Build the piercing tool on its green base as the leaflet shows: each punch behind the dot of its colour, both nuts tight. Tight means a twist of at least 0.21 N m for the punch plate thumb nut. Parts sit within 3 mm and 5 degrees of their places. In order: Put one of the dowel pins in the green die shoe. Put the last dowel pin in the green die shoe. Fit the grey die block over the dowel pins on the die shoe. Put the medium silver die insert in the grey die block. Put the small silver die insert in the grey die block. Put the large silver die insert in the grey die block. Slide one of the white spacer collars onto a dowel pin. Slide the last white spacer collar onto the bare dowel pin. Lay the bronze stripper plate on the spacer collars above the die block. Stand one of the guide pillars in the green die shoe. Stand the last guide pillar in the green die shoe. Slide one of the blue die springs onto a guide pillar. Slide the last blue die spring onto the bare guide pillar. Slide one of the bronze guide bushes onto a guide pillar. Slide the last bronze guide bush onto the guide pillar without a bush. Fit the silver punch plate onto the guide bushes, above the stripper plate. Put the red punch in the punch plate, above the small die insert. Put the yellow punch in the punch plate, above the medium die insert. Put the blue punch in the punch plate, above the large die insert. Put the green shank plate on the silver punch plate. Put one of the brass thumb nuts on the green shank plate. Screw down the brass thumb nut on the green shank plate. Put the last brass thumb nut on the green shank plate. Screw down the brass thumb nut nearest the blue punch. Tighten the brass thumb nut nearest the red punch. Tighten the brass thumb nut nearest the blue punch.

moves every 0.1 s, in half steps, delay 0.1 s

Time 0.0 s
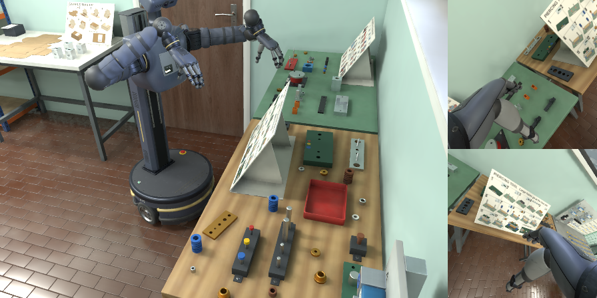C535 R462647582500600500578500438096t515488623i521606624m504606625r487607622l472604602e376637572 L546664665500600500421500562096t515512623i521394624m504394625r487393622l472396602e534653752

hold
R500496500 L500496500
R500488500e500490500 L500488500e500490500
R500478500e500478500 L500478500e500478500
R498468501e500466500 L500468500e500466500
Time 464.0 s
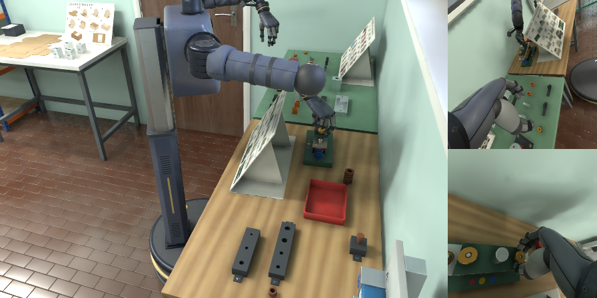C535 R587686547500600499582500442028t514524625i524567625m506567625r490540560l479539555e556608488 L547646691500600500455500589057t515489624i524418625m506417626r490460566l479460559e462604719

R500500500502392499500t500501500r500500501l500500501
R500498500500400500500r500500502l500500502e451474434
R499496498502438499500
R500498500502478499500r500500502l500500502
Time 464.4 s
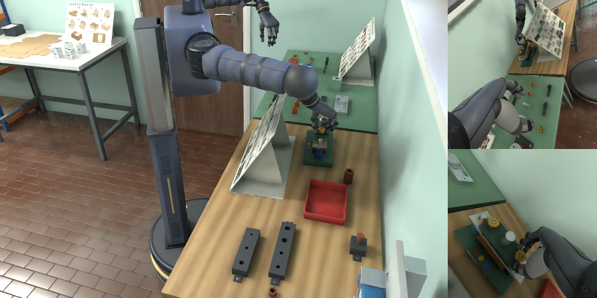C535 R587686548500600499598500518027t514525625i524567625m506567625r490540562l479539556e546602473 L547646691500600500455500589057t515489624i524418625m506417626r490460566l479460559e462604719

hold
Rt501505500i499497501m501497501r500500503l500500503
Rt501506500m501496501
Rt501501500i500495500m500495500
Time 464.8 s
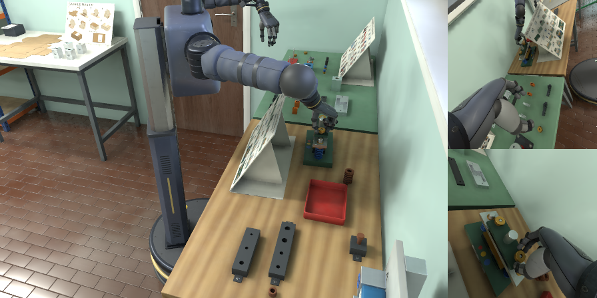C535 R587686548500600499596500528026t514525625i524567625m506567625r490540564l479539558e544602471 L547646691500600500455500589057t515489624i524418625m506417626r490460566l479460559e462604719

Rt501504499i500499499m500499499
Rt501511497i500497498m500497497r500501498l500500498
Rt501518495i499494498m500495497r500500497l501500497
R500498500500506500500t501519494i499493498m500493497
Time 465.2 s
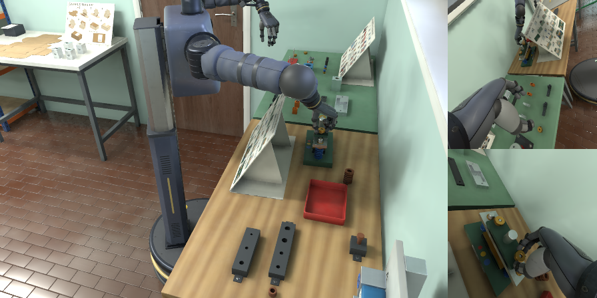C535 R587686548500600500596500527022t515527625i524564625m506564625r490540565l478539560e544602471 L547646691500600500455500589057t515489624i524418625m506417626r490460566l479460559e462604719

R502498499500544500500r500500497l501501497
R502500499500586500500r500500497e543520553
R502500499500606500500t502517495i498493498l500500498
R504498499500608500500r500500497l500500498e549524579
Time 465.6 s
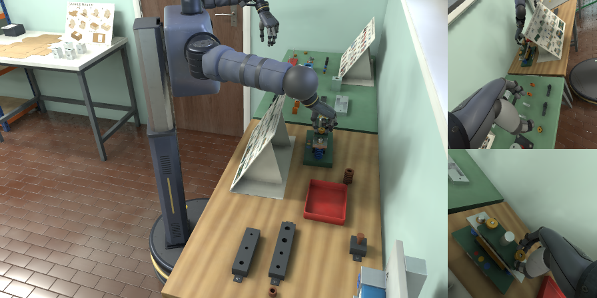C535 R587686548500600500600500495020t514529624i524564625m507564625r490540561l479540556e549604476 L547646691500600500455500589057t515489624i524418625m506417626r490460566l479460559e462604719

R502498499498608501500 Le500500500
R501498497497610499500r500501497l500501498
R501500497497610499500
R499498498498600501500t502513497i499495499m499495499l500500499e517526553
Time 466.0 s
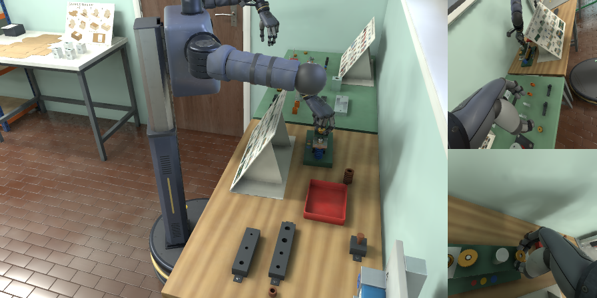C535 R587686548500600501564500423020t514529624i523564625m507564625r490540559l479540553e558610493 L547646691500600500455500589057t515489624i524418625m506417626r490460566l479460559e462604719

R499498498498562501500t501504499i500498499m500498499r500500501
R501498497498524501500t500499500i500501500m500501500r500499501l500499501
Rt500498500i500502500m501502500
Ri500503500m500502500
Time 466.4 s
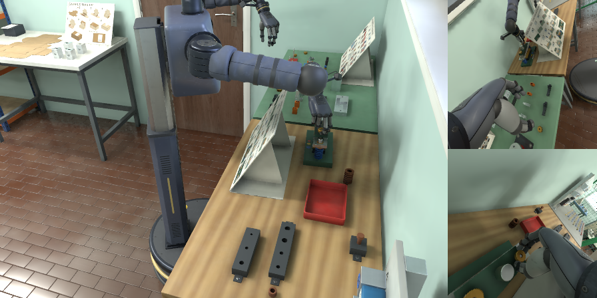C535 R587686548500600499521499402022t514527624i524564625m506565625r491540558l478540553e560614500 L548646691500600500455500589057t515489624i524418625m506417626r490460566l479460559e462604719

Ri500502500
R500500500500492500500
R500500500502454499500
R501500497502414499500e488466456
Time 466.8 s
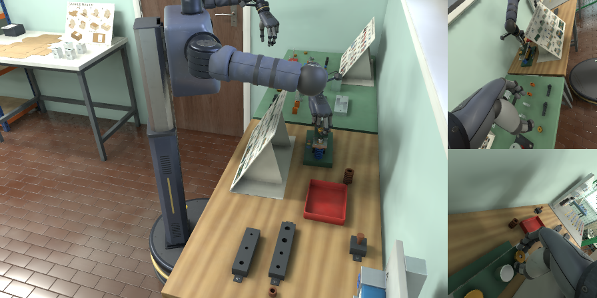C535 R587686547500600499523499403026t513525624i524567625m506566625r491540559l478540554e560614500 L547646691500600500455500589057t515489624i524418625m506417626r490460566l479460559e462604719

R499500498500396500500
R497500499498392501500
R500500500500392500500t500501499e465466425
R500500500501392502500
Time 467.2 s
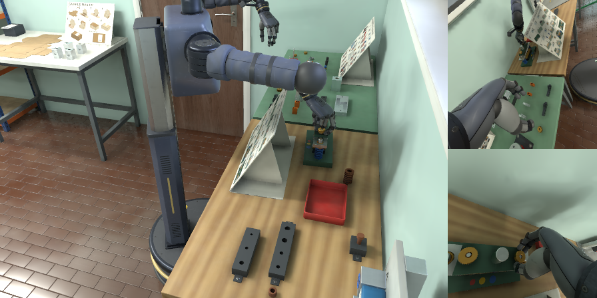C535 R587686547500600499582500442027t514525625i523567625m506566625r491540559l478540554e556608489 L547646691500600500455500589057t515489624i524418625m506417626r490460566l479460559e462604719

R500500500501392502500e449470422
R500498500502398499500t500502500
R500498500502436499500
R500500500502478499500
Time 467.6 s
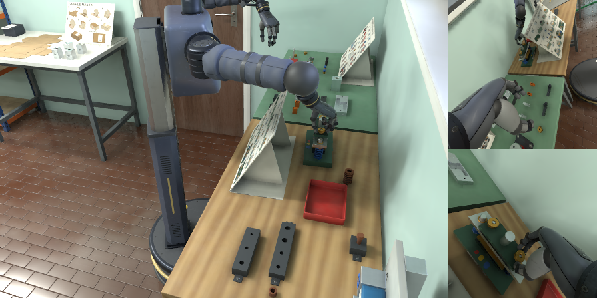C535 R587686548500600499598501518026t514525624i523567625m506566625r491540559l478540554e546601473 L547646691500600500455500589057t515489624i524418625m506417626r490460566l479460559e462604719

hold
Rt501500500i500497500m500496500r499500507l501499506
hold
Rt501500500i500497500m500496500r500501506
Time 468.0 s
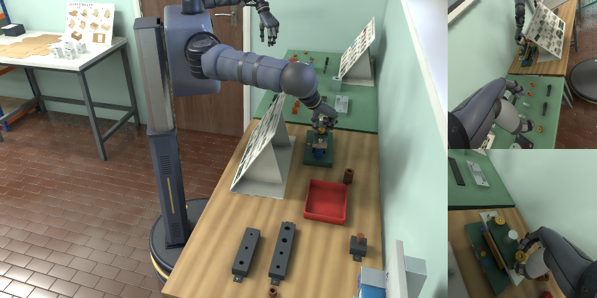C535 R587686548500600499596500528025t514526624i523566625m506566625r490540560l479539555e545601471 L547646691500600500455500589057t515489624i524418625m506417626r490460566l479460559e462604719

Rt501501500i500501500m499500500
Rt501508499i500499500m500498499r500501500l500501499
Rt501512497i499496499m500496498r500500497l500500497
R500500500500508500500t501510498i500497499l501500497
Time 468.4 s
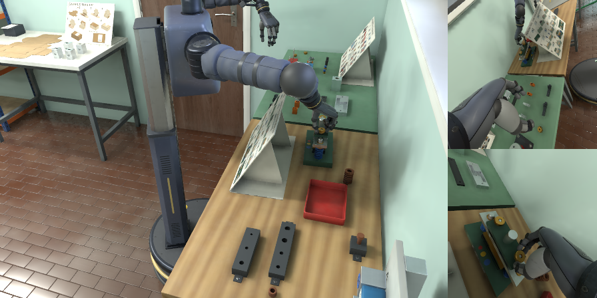C535 R587686548500600500596500528022t515526624i524564625m506563625r490541565l479539559e545601471 L547646691500600500455500589057t515489624i524418625m506417626r490460566l479460559e462604719

R500500500500546500500t501509498r500500497l501500497e520512523
R502500499500586500500t501510498i499496499m500495498r500500497l501501497e543520553
R502500499500604500500t501511497
R502500499500608500500t502513497i499495499m499494498r500500497l500500498e549524579
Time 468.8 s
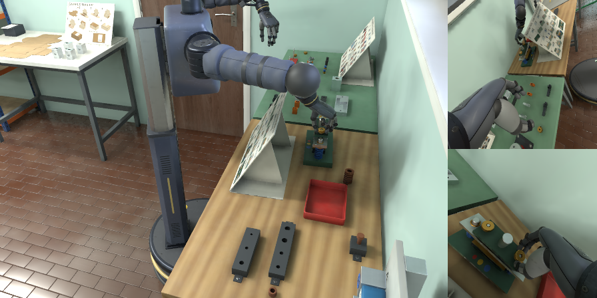C535 R587686547499600500599501485021t515527624i524564625m507563625r490540561l479540555e549603477 L547646691500600500455500589057t515489624i524418625m506417626r490460566l479460559e461604719

R500500500498608501500t502515496r500500497l500500498 Le500508500
R500498500498608501500t503516495i499494498m499493497l500500498
R499500498498610501500t503517495i499493498m500492497r500501498l500501498
R499500498498602501500i499492498
